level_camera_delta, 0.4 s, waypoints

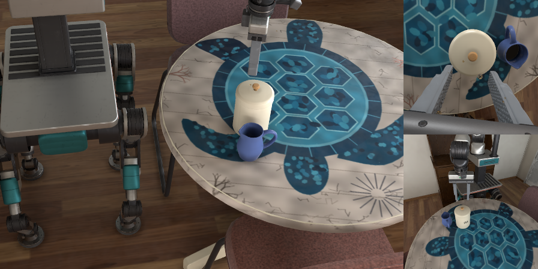R 189 1003 1271, 0 100 -1, -16 -1 -99, 60. Camera 1961, 3 71 70, 100 -5 0

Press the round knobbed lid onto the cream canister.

R496486502501499500500
